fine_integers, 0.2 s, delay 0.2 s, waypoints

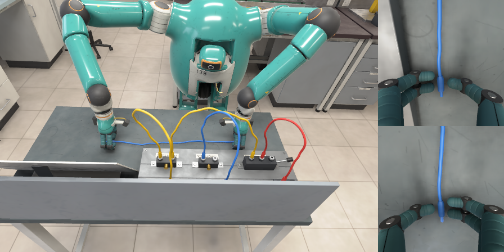R 435 -398 3, -1 0 -100, 100 0 -1, 21, tips 0 -19 130, 12 19 130, -12 18 131. L 414 100 2, -2 2 -100, -100 4 2, 21, tips 0 20 130, 12 -19 131, -12 -19 131. Base. Camera 1023 -128 704, -70 3 -71, 0 100 5
43538,-39789,348,-22205,-22217,104,2087,0,-1944,12987,1151,1863,13044,-1151,1842,13051,41415,10002,179,-21682,22668,431,2127,0,1966,12988,1152,-1882,13086,-1151,-1860,13059,0,0,0

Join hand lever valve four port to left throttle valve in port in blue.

43617,-39809,234,-22225,-22227,71,2090,0,-1958,13005,1151,1793,13034,-1152,1781,13040,41149,10042,-33,-21694,22721,516,2076,0,1925,12990,1151,-1750,13127,-1152,-1788,13035,-1,-10,1
